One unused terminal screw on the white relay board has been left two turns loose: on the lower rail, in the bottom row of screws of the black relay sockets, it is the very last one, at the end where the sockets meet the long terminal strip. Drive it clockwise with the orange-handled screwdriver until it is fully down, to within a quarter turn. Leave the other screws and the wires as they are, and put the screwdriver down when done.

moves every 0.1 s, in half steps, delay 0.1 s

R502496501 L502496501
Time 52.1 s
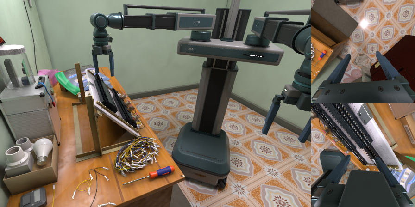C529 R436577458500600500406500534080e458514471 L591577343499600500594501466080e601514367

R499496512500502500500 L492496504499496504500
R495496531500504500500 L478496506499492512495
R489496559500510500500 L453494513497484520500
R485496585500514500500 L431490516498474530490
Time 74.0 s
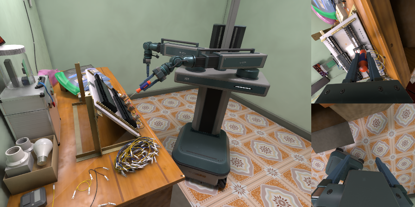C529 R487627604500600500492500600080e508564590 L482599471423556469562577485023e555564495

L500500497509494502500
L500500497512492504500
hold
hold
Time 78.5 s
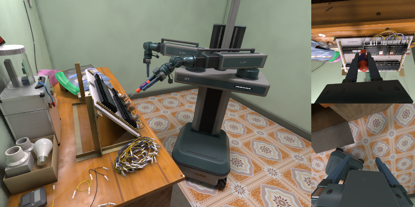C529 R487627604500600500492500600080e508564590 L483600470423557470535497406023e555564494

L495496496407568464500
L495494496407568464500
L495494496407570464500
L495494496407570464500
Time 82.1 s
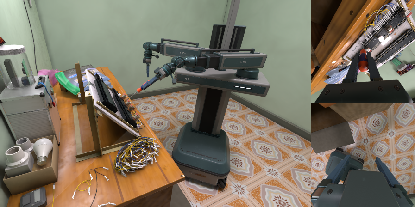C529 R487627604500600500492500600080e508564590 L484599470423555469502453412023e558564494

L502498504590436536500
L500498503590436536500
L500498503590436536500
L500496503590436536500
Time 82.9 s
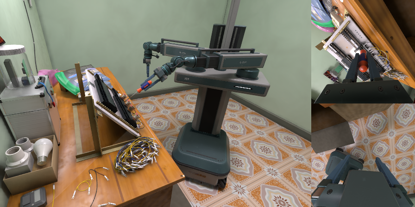C529 R487627604500600500492500600080e508564590 L484599471422555469563574474023e557564495

L503496500555462523500
L502496501535476516500
L501496498517488507500
hold
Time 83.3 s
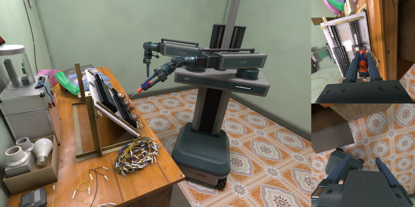C529 R487627604500600500492500600080e508564590 L484599471422555470552584516023e557564495

hold
L503498500500500500500
L502498501
L497498508498496499500
L492498511494492498500
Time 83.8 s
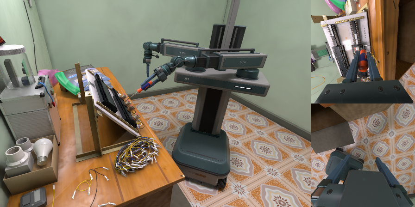C529 R487627604500600500492500600080e508564590 L484599471422555469552584518023e557564495

L491498508
L494500501498498499500
hold
L500498497
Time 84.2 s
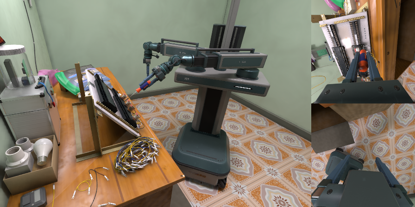C529 R487627604500600500492500600080e508564590 L482599472424555465553583518023e554564498

L501498498
hold
hold
L502500501498502499500
L500502503498502496500
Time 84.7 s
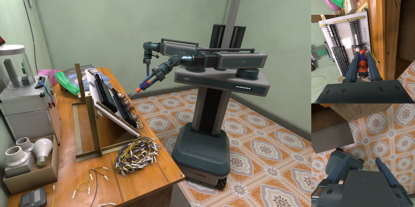C529 R487627604500600500492500600080e508564590 L482599472424556465553583517023e554564498

L500500503504496501500
L502500501512492504500
L503502500503500500500
L503502500489512492500
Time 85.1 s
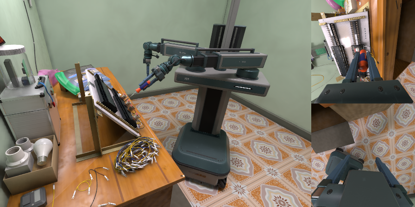C529 R487627604500600500492500600080e508564590 L482599472425556465551583521023e554564499

L502500501495506496500
L500500500510494503500
L500500500512492504500
hold
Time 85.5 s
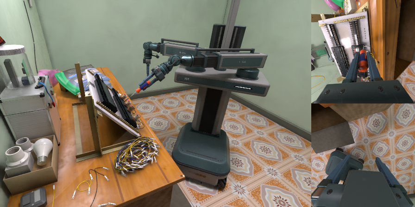C529 R487627604500600500492500600080e508564590 L481599472425556465552583520023e554564498

hold
L500498497488510493500
L498498496472522487500
L498498496452538477500
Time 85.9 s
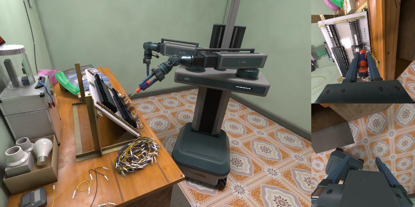C529 R487627604500600500492500600080e508564590 L481599472425556465555582514023e553564498

L498496496434550469500
L498496496418560463500
L498496493412566461500
L498496493409568458500
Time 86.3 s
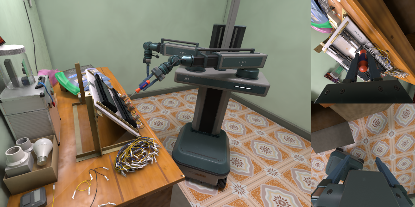C529 R487627604500600500492500600080e508564590 L482600472425556466566559454023e553564498

L498496493409568458500
L498496493406568459500
L498496493409568458500
L498494493409568458500
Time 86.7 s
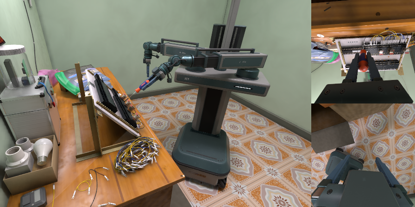C529 R487627604500600500492500600080e508564590 L482600471425557466538494408023e554564497

L498494493411568459500
L496494492408568460500
L495494494408568460500
L495494494408568460500
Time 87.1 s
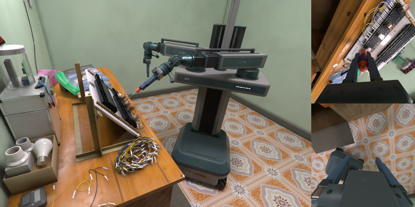C529 R487627604500600500492500600080e508564590 L482600471425556466483434427023e554564497

L495494496408568460500
L495494496406568459500
L495494496408568460500
L495494496409568458500
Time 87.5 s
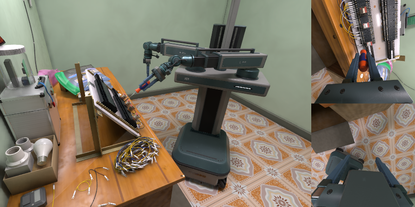C529 R487627604500600500492500600080e508564590 L482599471425556465441419499023e554564497

L494494498409566458500
L494494498406568459500
L494494498409566458500
L496496499416562463500
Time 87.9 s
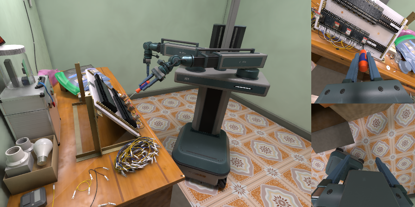C529 R487627604500600500492500600080e508564590 L482599471424555465440463571023e554564497

L496496499425554467500
L496496499445540474500
L496496499463526483500
L495496496482514491500
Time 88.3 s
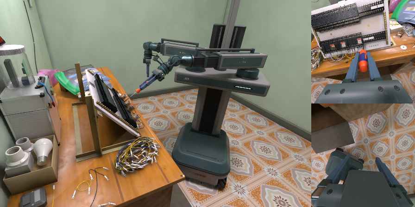C529 R487627604500600500492500600080e508564590 L481599471424555465467514593023e553564497

hold
hold
hold
L503494500500500503500
L506494502502498504500
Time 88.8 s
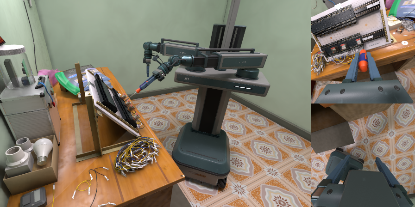C529 R487627604500600500492500600080e508564590 L481599471424555465471519594023e553564497

L509494502511490508500
L506494499525480513500
L505496496547466524500
L505496496566454531500
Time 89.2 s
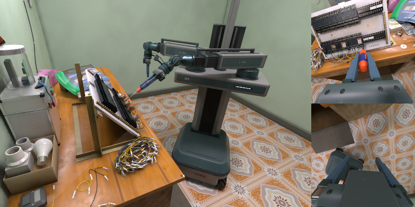C529 R487627604500600500492500600080e508564590 L482598471424554465463509593023e555564498

L507498498577446537500
L507498498585440540500
L506498495588436542500
L506498495589436541500
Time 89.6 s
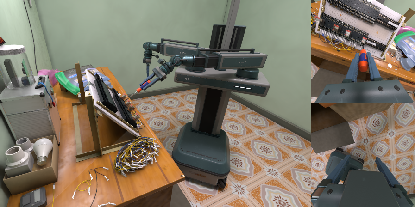C529 R487627604500600500492500600080e508564590 L483598471423554465438452562023e556564497

L507500498589438541500
L506500499589436541500
L504500498588436539500
L503500500588438539500
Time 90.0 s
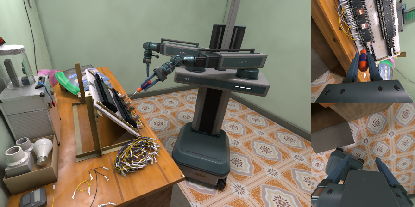C529 R487627604500600500492500600080e508564590 L484599470424555465446417489023e556564497

L502500501589436541500
L503498502588436539500
L502498504586436541500
L500498503588436542500
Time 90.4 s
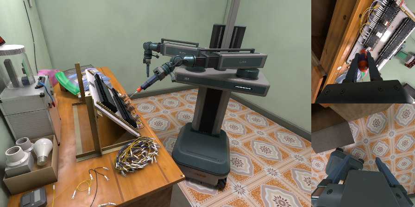C529 R487627604500600500492500600080e508564590 L484599471424555465489437423023e556564497

L500498503589436541500
L500498503589436541500
L500498503588436542500
L500496503586436541500
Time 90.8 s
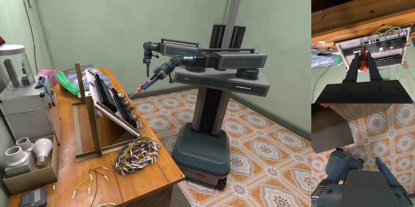C529 R487627604500600500492500600080e508564590 L484599471424555465541499409023e556564497

L500496503588436542500
L499496502586436541500
L499496502580440539500
L499496502571448535500
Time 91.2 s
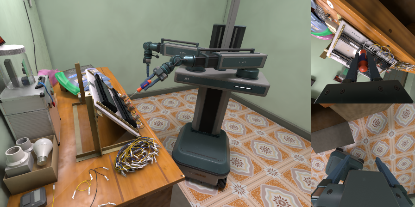C529 R487627604500600500492500600080e508564590 L484599472424555465565561455023e556564498

L502496501553462526500
L501496498536474519500
L501496498518488509500
hold
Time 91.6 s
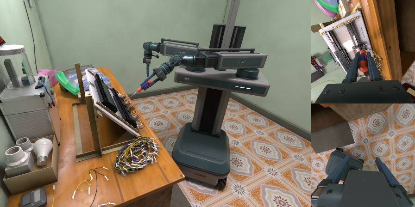C529 R487627604500600500492500600080e508564590 L483599472424555465557582503023e556564498

L503498500500500500500
hold
hold
L498498499
L496500499503502500500
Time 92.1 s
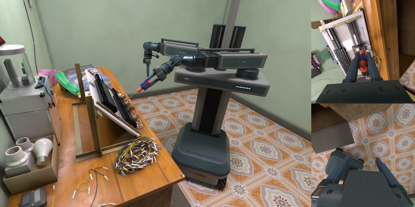C529 R487627604500600500492500600080e508564590 L483599472424555465557582506023e556564498

L496500499
L497500498
hold
L500498497
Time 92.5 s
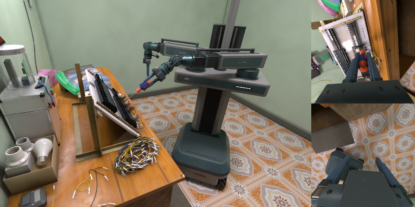C529 R487627604500600500492500600080e508564590 L482599472424556467557582507023e555564497

L501498498
hold
hold
L500500500497502498500
L499500502495504496500
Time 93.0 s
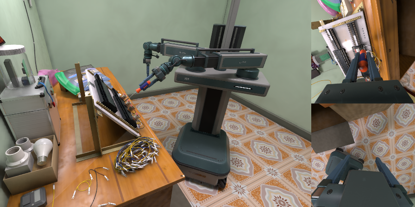C529 R487627604500600500492500600080e508564590 L482599472424556467557582506023e554564497

L499500502504498501500
L499500502512492504500
L499500502501500498500
L500500500488512493500
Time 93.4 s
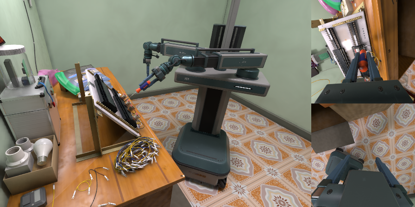C529 R487627604500600500492500600080e508564590 L482599472424556466556582510023e554564498

L501500498495506496500
L501498498509494504500
L501498498511492505500
L501498498506498502500
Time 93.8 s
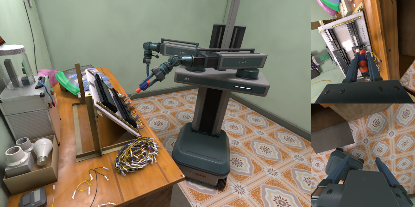C529 R487627604500600500492500600080e508564590 L482599472424556466557582508023e554564497

hold
hold
L500498500489508495500
L500498497474520488500
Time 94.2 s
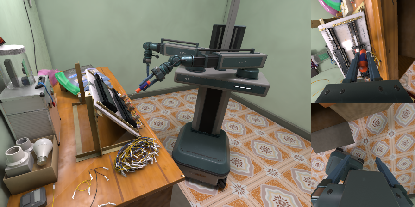C529 R487627604500600500492500600080e508564590 L482600472424556467557582508023e554564497

L498498496455534480500
L498498496440546473500
L498498496428554467500
L499498494422558465500
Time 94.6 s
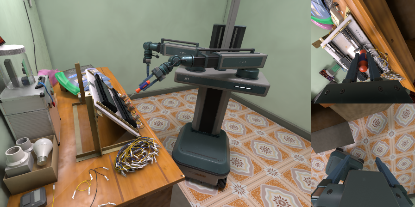C529 R487627604500600500492500600080e508564590 L482600472424556467565567465023e554564497

L499498494420560464500
L498496493420560464500
L498496493419562465500
L499496492417562464500
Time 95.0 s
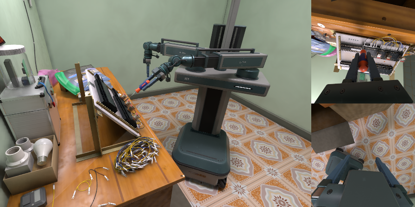C529 R487627604500600500492500600080e508564590 L482600471425557467549514414023e554564497

L498496493419560465500
L498496493417562464500
L498494493417562464500
L498494493417560464500
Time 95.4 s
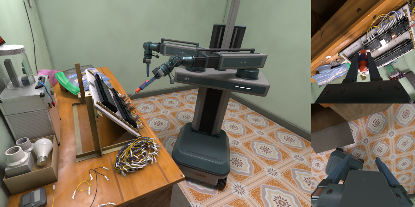C529 R487627604500600500492500600080e508564590 L482600470424557467503453412023e554564496

L496494495417562464500
L496494495419560465500
L496494495424556469500
L495494496431550472500
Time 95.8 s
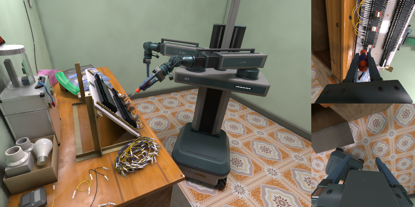C529 R487627604500600500492500600080e508564590 L482600470424556467457419461023e554564496

L495494496448538479500
L495496496465524487500
L495496496477516491500
L495496496482514494500
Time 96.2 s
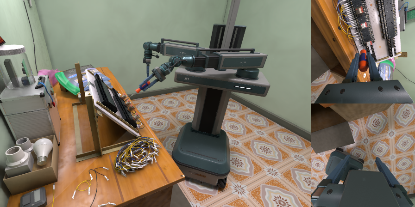C529 R487627604500600500492500600080e508564590 L482599470424556467441420501023e554564496

L496496495486510495500
L495496496490508497500
L495496496491506498500
L495496496492504497500
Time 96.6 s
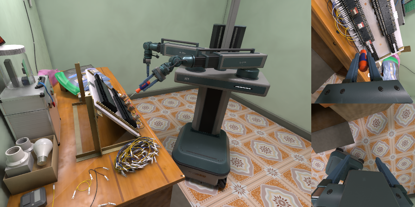C529 R487627604500600500492500600080e508564590 L482599470424556467438422512023e554564495

L497496498494504498500
L496496495494504498500
L496496495494504498500
L496496495494504498500
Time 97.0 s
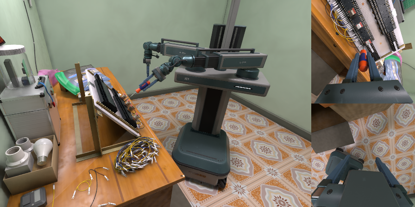C529 R487627604500600500492500600080e508564590 L482599470424556467437424518023e554564496

L501498498500500500500
hold
hold
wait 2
L501498498504498501500
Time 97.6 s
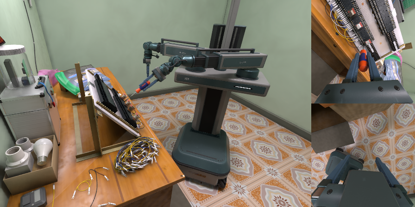C529 R487627604500600500492500600080e508564590 L482599470424556467437424518023e554564496

L501498498506496502500
L504496501505496504500
L510494503
L520492507500500503500
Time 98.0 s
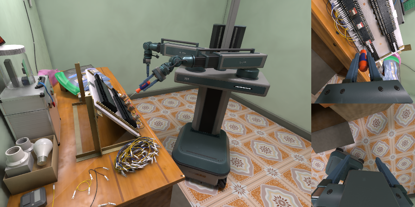C529 R487627604500600500492500600080e508564590 L482599470424555467438423514023e555564496

L529492511498500503500
L540490517498500503500
L544492518500500503500
L534496515508496506500
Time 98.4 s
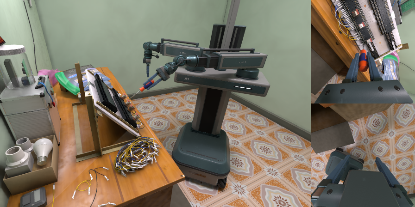C529 R487627604500600500492500600080e508564590 L489598473423553466439422515023e561564498

L519498511517492507500
L514502508532486511500
L516504505544480515500
L523506499551474515500
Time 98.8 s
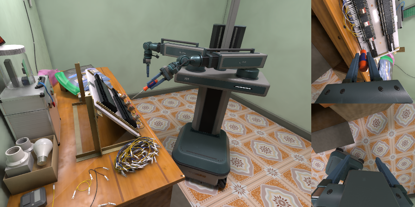C529 R487627604500600500492500600080e508564590 L493598475422554469444417497023e566564499

L524504495555472516500
L524502491557470517500
L522500487555470516500
L522500484555468516500
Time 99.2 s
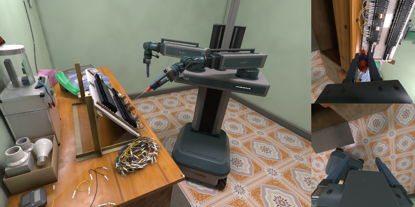C529 R487627604500600500492500600080e508564590 L498599474421556475459421453023e571564496

L521498481554468515500
L521498481555468516500
L520496480555468516500
L518494476554468517500
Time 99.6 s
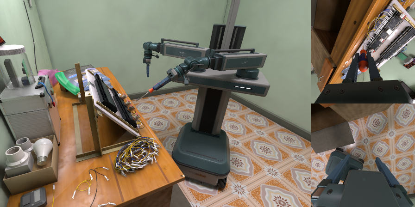C529 R487627604500600500492500600080e508564590 L502600470420556479482444419023e575564492

L516492475554468517500
L516492475554468517500
L515492473553468516500
L512490469554468517500
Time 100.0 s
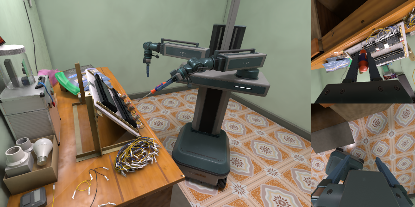C529 R487627604500600500492500600080e508564590 L505598465418554482509481402023e579564486

L511488468554468517500
L512486467554468517500
L509486467554468517500
L509484464556468519500
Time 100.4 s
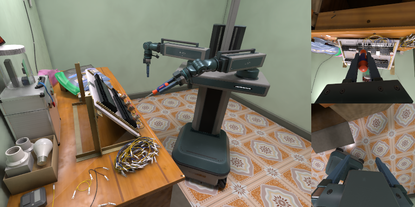C529 R487627604500600500492500600080e508564590 L507596458415551484531522407023e582564480

L507484460556470519500
L507482460553470519500
L505480456553470519500
L504480454555470520500
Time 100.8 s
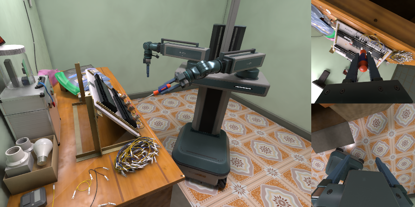C529 R487627604500600500492500600080e508564590 L508593450413546484544560433023e584564474

L504478451555472520500
L503476448556472521500
L503476445555472523500
L503476442555474523500
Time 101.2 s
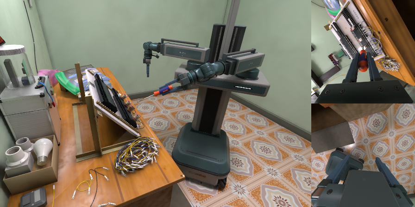C529 R487627604500600500492500600080e508564590 L508589439410539483543587474023e585564466

L502474440555474523500
L501472434557474524500
L501472431555474526500
L500472426554476525500
